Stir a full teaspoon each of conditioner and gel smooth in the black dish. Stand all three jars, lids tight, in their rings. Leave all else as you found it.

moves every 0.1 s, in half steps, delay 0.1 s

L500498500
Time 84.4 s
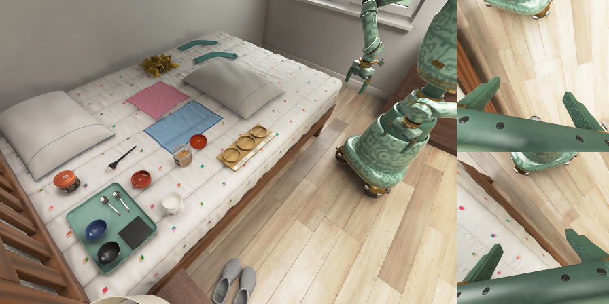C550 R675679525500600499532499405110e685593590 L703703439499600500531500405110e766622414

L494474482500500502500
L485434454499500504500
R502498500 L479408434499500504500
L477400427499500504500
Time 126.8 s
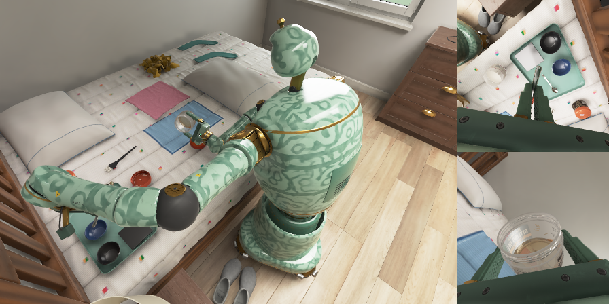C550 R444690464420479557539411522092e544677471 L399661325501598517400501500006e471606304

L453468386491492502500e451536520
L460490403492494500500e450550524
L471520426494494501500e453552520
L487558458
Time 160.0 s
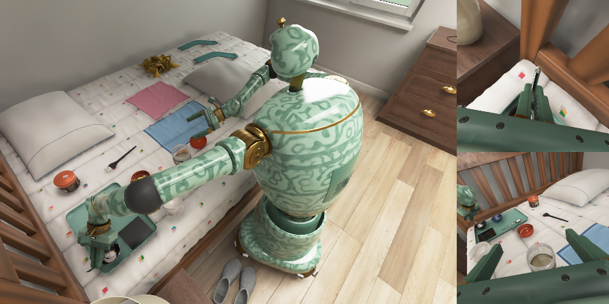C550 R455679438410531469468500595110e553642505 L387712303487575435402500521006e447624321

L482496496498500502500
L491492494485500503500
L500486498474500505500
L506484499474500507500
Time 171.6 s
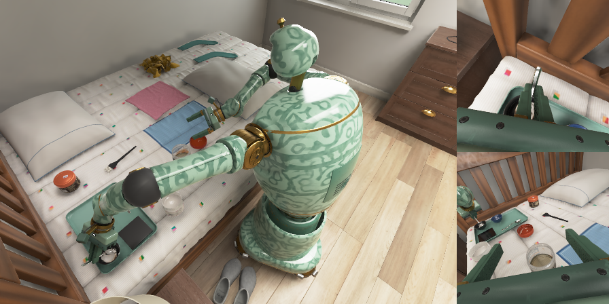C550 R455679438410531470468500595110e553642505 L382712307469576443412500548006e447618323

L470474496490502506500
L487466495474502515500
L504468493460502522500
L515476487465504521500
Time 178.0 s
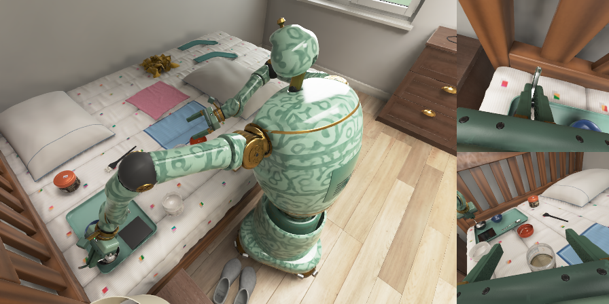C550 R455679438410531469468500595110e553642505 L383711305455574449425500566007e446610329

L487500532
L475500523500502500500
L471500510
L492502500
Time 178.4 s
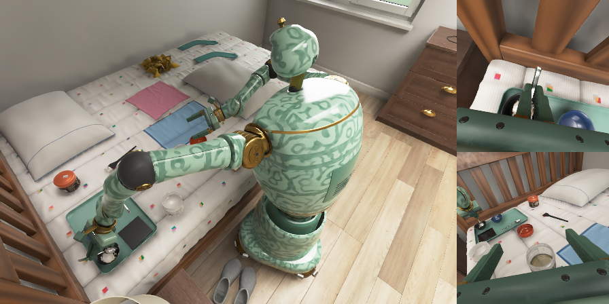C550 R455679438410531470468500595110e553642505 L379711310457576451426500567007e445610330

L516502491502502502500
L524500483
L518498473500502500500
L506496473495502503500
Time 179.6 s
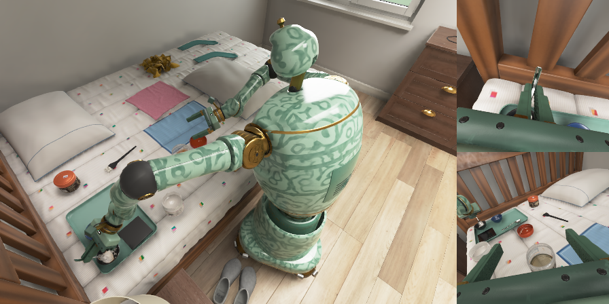C550 R455679438410531470468500595110e553642505 L377708308443557441428500570007e445616327

L492518510524502476500
L498516510524502476500
L507512508520502482500
L520506504513502488500
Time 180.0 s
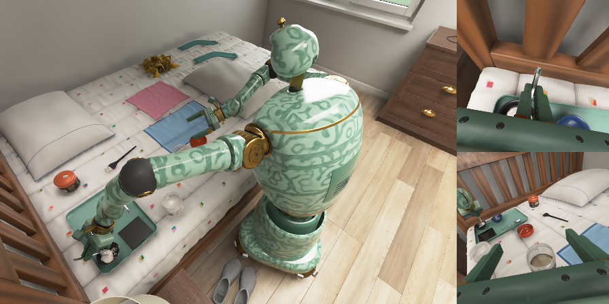C550 R455679438410531469468500595110e553642505 L376711310451572451429500571007e445614328

L529502500505502495500
L528498486500502500500
L520498474
L506496473497502503500
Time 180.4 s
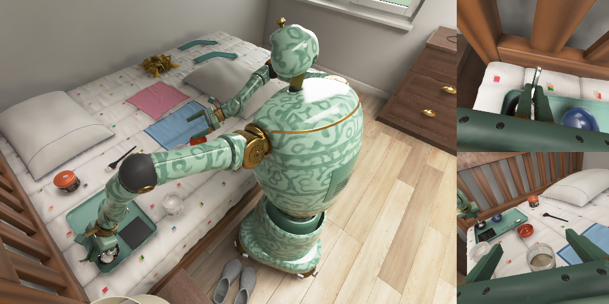C550 R455679438410531469468500595110e553642505 L382712307453575454430500572007e447610328

L495492476492502507500
L493486486484502515500
L494480499476502524500
L492480510476502527500
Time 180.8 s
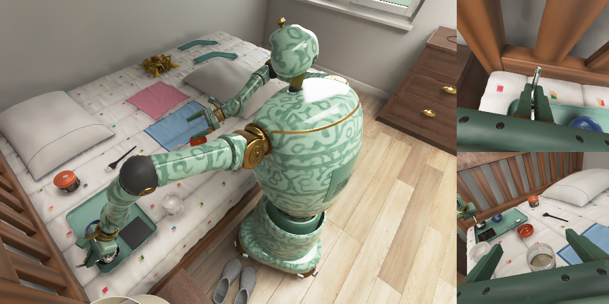C550 R455679438410531469468500595110e553642505 L380709304445565448432501573006e447611326

L486484517481502522500
L483494521492502510500
L481502521502502498500
L484510515514502485500
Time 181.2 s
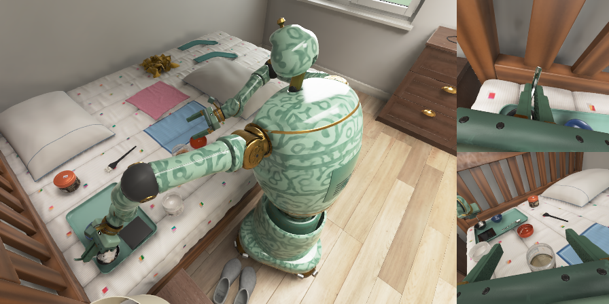C550 R455679438410531470468500595110e553642505 L377708308439555444432500574007e447615325

L490514510522502476500
L498516508524502474500
L507514508521502478500
L518508500513502486500
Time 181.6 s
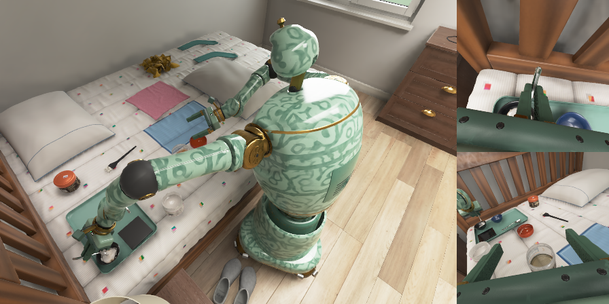C550 R455679438410531469468500595110e553642505 L376711310448572454433500575007e446614326

L528502492505502495500
L525498481
L512498472500502500500
L505500478
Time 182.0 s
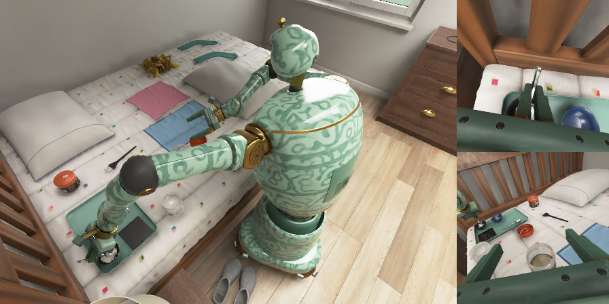C550 R455679438410531469468500595110e553642505 L380712307450576457435500576007e447610326

hold
hold
hold
L498490498492500510500
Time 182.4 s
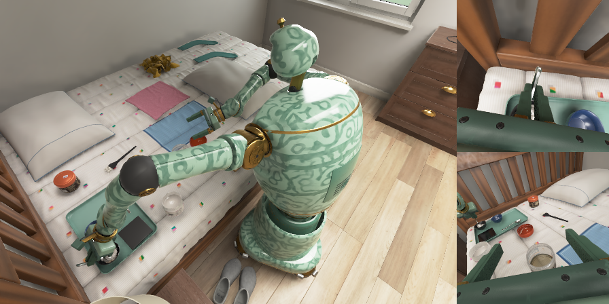C550 R455679438410531469468500595110e553642505 L380712306450576457435500576007e448610326

L495482495481502521500
L491480502478502526500
L489484512480502526500
L486490519491502514500
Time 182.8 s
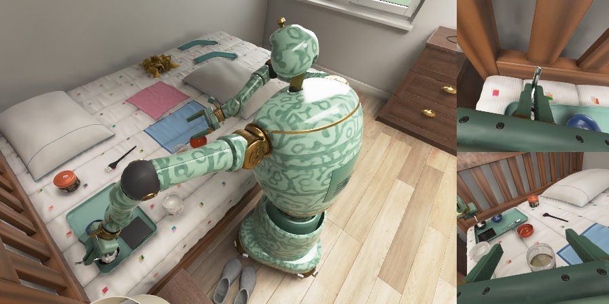C550 R455679438410531469468500595110e553642505 L379709306440562449435500576007e448612324

L483502521502502498500
L487510514512502482500
L494516507520502476500
L501512504519502478500
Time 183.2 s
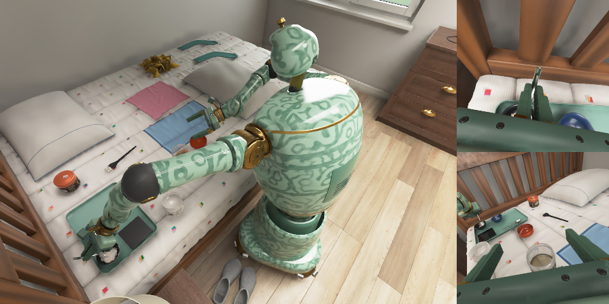C550 R455679438410531470468500595110e553642505 L376710309442566452437501577007e448614324

L510510502516502485500
L516506493508502491500
L516500485503502497500
L510494484498502502500
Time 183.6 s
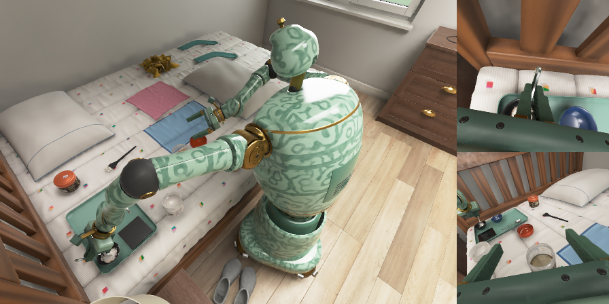C550 R455679438410531469468500595110e553642505 L378712309448575459438500578007e447612325

L501492486492500509500
L497490493489500512500
L498490502489500514500
L496490507491500512500
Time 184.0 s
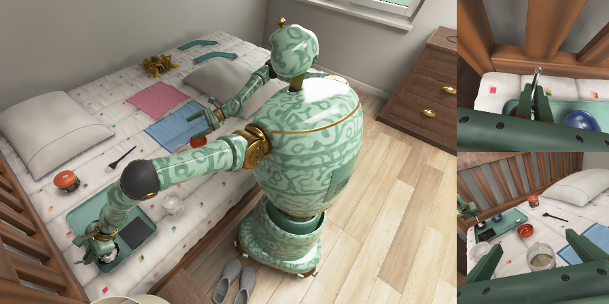C550 R455679438410531469468500595110e553642505 L378711307444570456438500579007e448611324

L494494509
L497502505503500497500
L498506502506500491500
L498504502508500491500
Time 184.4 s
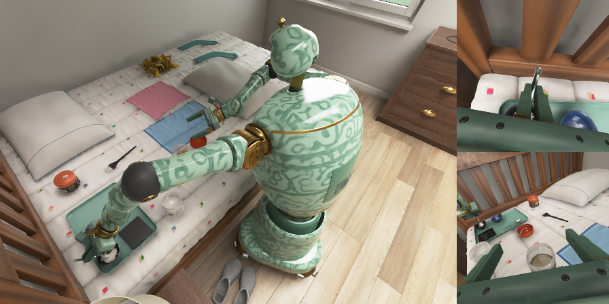C550 R455679438410531469468500595110e553642505 L377710308443568455438500579007e448613324

L500502502508500493500
L504504501508500491500
L504506499506500489500
L506504493506500493500
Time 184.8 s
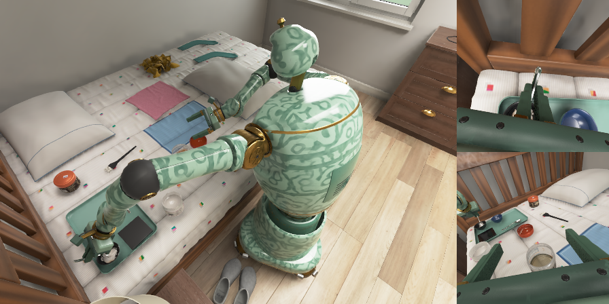C550 R455679438410531469468500595110e553642505 L377712308447574458438500578007e448612325

L508500490502500500500
L508492490494500509500
L506486493486500515500
L500484498483500521500
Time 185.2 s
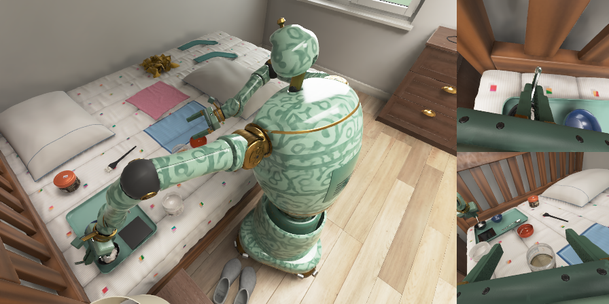C550 R455679438410531469468500595110e553642505 L378711306444571456438500579007e448611324

L497484505483500523500
L491488514488500516500
L486494517495500505500
L487506514506500491500
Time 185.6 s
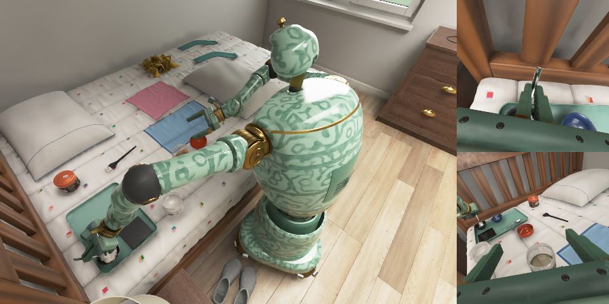C550 R455679438410531470468500595110e553642505 L377708309438560450438500578007e448614323

L492514510517500479500
L502516511519500478500
L514510509516500481500
L529494506510500490500
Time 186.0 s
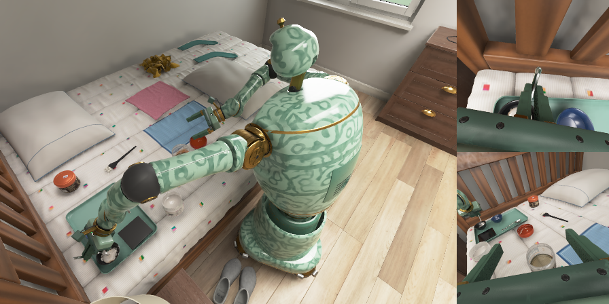C550 R455679438410531469468500595110e553642505 L376712311446573457438500578007e448614324

L541482499
L533484479500500498500
L513492460498500500500
L494492460492500507500
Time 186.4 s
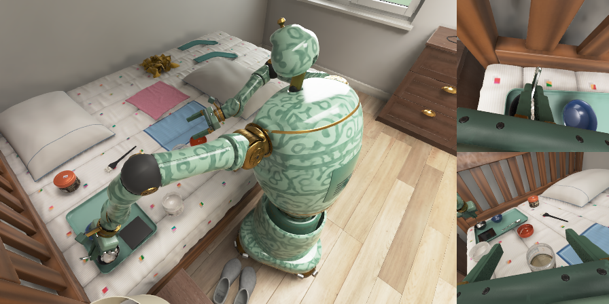C550 R455679438410531469468500595110e553642505 L383709309448575459438500579007e449607325

L487486473486500517500
L488478491475500529500
L488476510472500537500
L479480522480500528500
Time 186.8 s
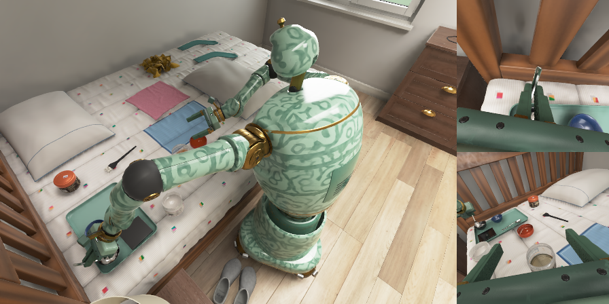C550 R455679438410531469468500595110e553642505 L380706304438561451438501578007e450609323

L474490525491500514500
L476500527500500500500
L483506529508500490500
L489516522520500474500e502496498
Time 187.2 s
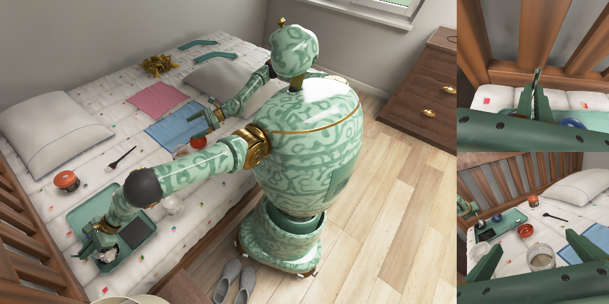C550 R455679438410531470468500595110e553642505 L375705310434554447438500578007e449615321

L493522515528500465500
L509518514525502471500
L528510512516502485500
L540504496508500493500
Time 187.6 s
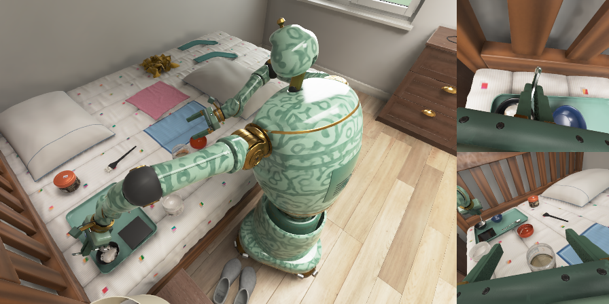C550 R455679438410531469468500595110e553642505 L377709314448575459438500579007e450612322

L540504478
L526504465
L511500457498500502500
L498492463492500509500
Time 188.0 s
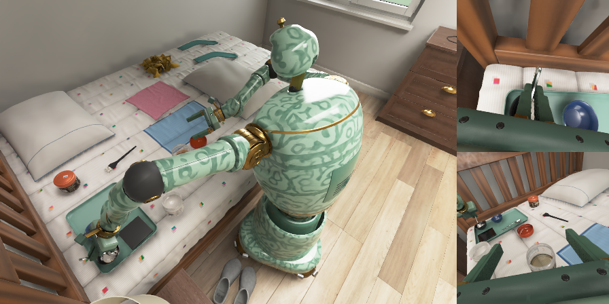C550 R455679438410531469468500595110e553642505 L382710308448576460438500579007e451609322

L489486477486500517500
L487480493478500528500
L490476506472500533500
L494482509480500524500
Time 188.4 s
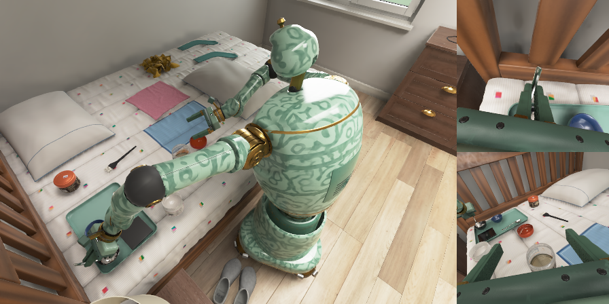C550 R455679438410531469468500595110e553642505 L380706305437559450438500579007e451613320

L499492506
hold
hold
L488498510499500504500
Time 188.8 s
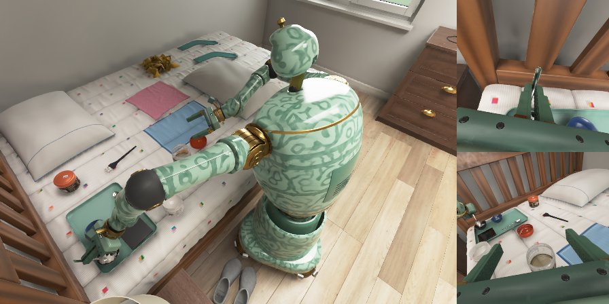C550 R455679438410531469468500595110e553642505 L380705305434554448438500578007e451614319

L477498520
L478500528502500498500
L484504527508500490500
L488516520520500476500
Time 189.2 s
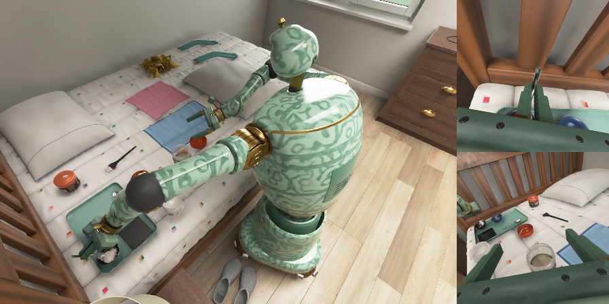C550 R455679438410531470468500595110e553642505 L376706310434555448438500578007e450617319

L493522513528500465500
L508516512522502472500
L526508512514502485500
L538506496506500493500
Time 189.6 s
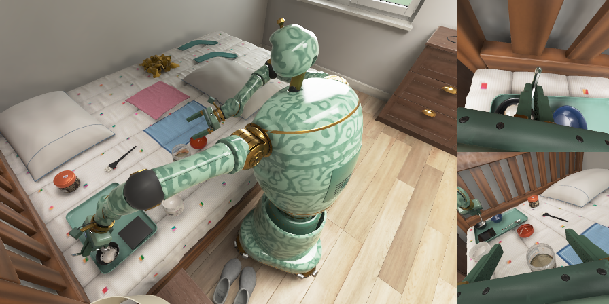C550 R455679438410531469468500595110e553642505 L376710313447574458438500579007e450615320

L535504479
L524504464
L511500459
L497494467494500507500
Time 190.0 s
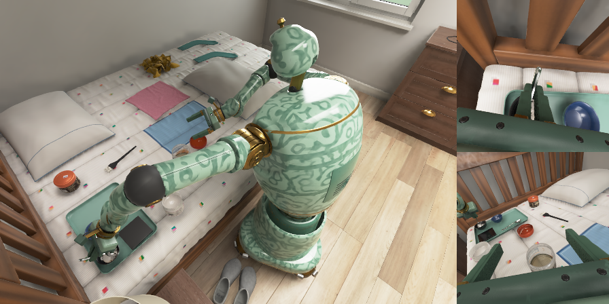C550 R455679438410531469468500595110e553642505 L382711307448575459438500579007e452611320

L490486479486500515500
L491480494478500526500
L490476508474500533500
L484480519480500528500
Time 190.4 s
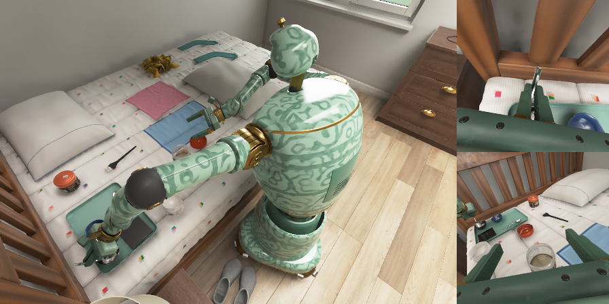C550 R455679438410531469468500595110e553642505 L380707305437560450438501578007e452614319

L478490524488500516500
L478500526500500500500
L484508525511500488500
L490516518520500476500
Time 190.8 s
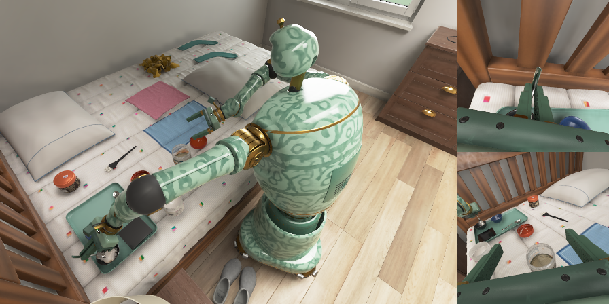C550 R455679438410531470468500595110e553642505 L376707310435555448438500578007e451618318

L496520511526500467500
L508516510522500474500e504488499
L521508509516502485500e507486495
L531504497
